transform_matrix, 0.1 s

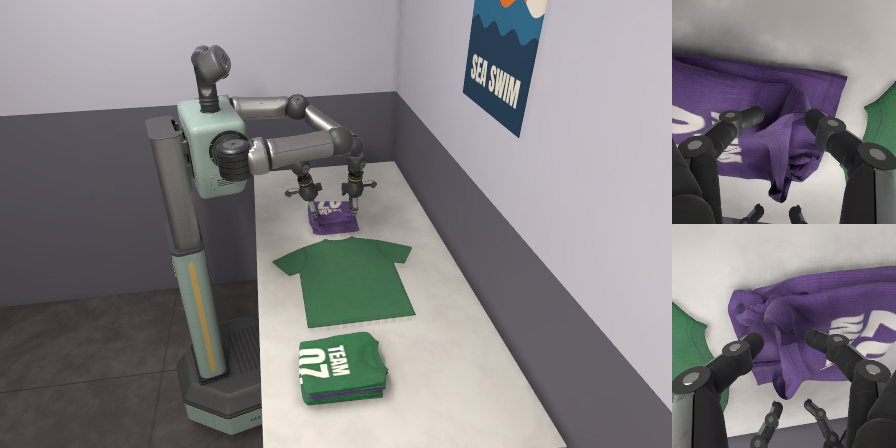R 422 33 884, 23 5 -97, 26 96 11, 34, tips 0 -27 145, 23 102 129, 0 25 147, -23 103 129. L 581 -5 877, -2 11 -99, -25 -96 -10, 33, tips 0 26 145, 23 -103 129, 0 -25 146, -23 -102 130. Base. Camera -172 -1609 1939, 33 78 -54, 92 -40 -1
right matrix: -0.938 0.258 0.232 0.422 0.276 0.960 0.049 0.033 -0.210 0.111 -0.971 0.884; gripper: 0.034; thumb: 0.000 -0.027 0.145; index: 0.023 0.102 0.129; middle: 0.000 0.025 0.147; ring: -0.023 0.103 0.129
left matrix: 0.968 -0.250 -0.022 0.581 -0.247 -0.963 0.106 -0.005 -0.047 -0.097 -0.994 0.877; gripper: 0.033; thumb: 0.000 0.026 0.145; index: 0.023 -0.103 0.129; middle: 0.000 -0.025 0.146; ring: -0.023 -0.102 0.130
base: 0.000 0.000 0.000

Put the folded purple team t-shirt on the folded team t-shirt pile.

right matrix: -0.938 0.258 0.234 0.423 0.276 0.960 0.048 0.038 -0.212 0.109 -0.971 0.884; index: 0.023 0.103 0.129
left matrix: 0.968 -0.250 -0.022 0.582 -0.246 -0.963 0.106 0.000 -0.047 -0.097 -0.994 0.876; thumb: 0.000 0.027 0.145; ring: -0.023 -0.102 0.129
base: -0.001 -0.003 0.000
